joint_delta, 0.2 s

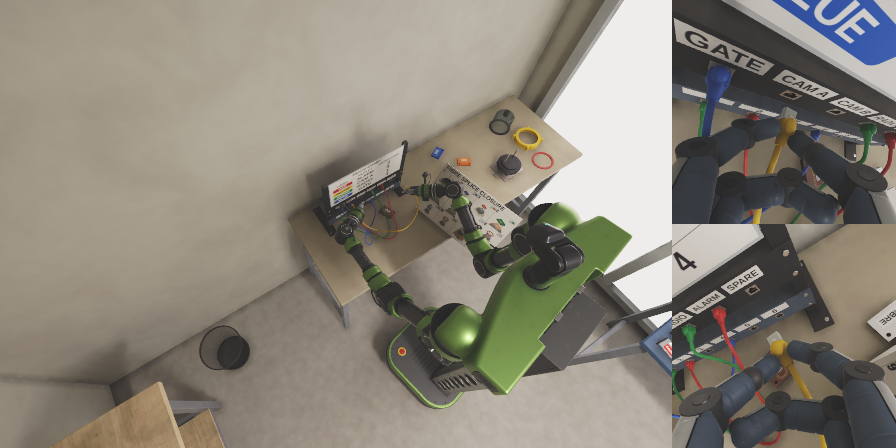R joints 20 3 111 53 -71 90, 618 -301 1053, 64 -4 -76, -42 -85 -31, 0, tips 0 -12 146, 12 11 147, -12 -22 98. L joints -11 31 61 -107 62 -112, 748 -54 1015, 51 -47 -72, -13 -87 48, 0, tips 0 12 147, 12 -11 144, -12 22 97. Torso joints 728. Base. Camera 146 537 2552, 35 -27 -89, -68 -73 -5

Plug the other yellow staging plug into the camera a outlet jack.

R499500500499500501500t500512496i500482492m500500499 L501506489504504493501t500487495i500518490m500500500 B500500500
